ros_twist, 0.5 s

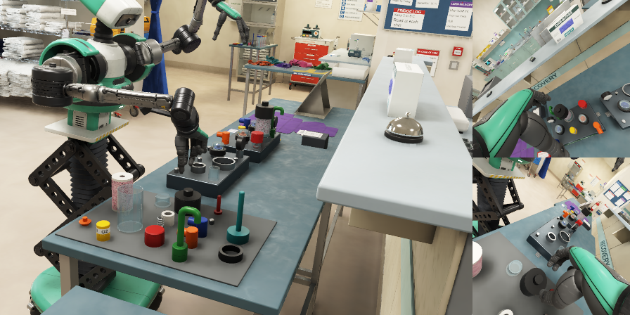R 468 -358 147, -1 2 -100, -4 100 2, 46, tips 15 16 125, 24 78 125, 6 77 125, -10 40 66, -22 39 60. L 426 252 447, 0 0 -100, -100 0 0, 96, tips 15 12 123, 21 -106 124, 4 -106 125, -13 -107 122, -28 -104 102. Base. Camera 818 -1459 575, -18 93 -33, 97 21 8

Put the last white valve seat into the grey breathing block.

right_twist: {linear: {x: -0.023, y: -0.132, z: -0.097}, angular: {x: 0.00, y: -0.02, z: 0.69}}
right_gripper: {position: 0.046}
right_thumb: {thumb_x: 0.000, thumb_y: 0.000, thumb_z: 0.000}
right_index: {index_x: 0.000, index_y: 0.000, index_z: 0.000}
right_middle: {middle_x: 0.000, middle_y: 0.000, middle_z: 0.000}
right_ring: {ring_x: 0.000, ring_y: 0.000, ring_z: 0.000}
right_little: {little_x: 0.000, little_y: 0.000, little_z: 0.000}
left_twist: {linear: {x: 0.000, y: 0.000, z: 0.000}, angular: {x: 0.00, y: 0.00, z: 0.00}}
left_gripper: {position: 0.096}
left_thumb: {thumb_x: 0.000, thumb_y: 0.000, thumb_z: 0.000}
left_index: {index_x: 0.000, index_y: 0.000, index_z: 0.000}
left_middle: {middle_x: 0.000, middle_y: 0.000, middle_z: 0.000}
left_ring: {ring_x: 0.000, ring_y: 0.000, ring_z: 0.000}
left_little: {little_x: 0.000, little_y: 0.000, little_z: 0.000}
cmd_vel: {linear: {x: 0.000, y: 0.000}, angular: {z: 0.000}}
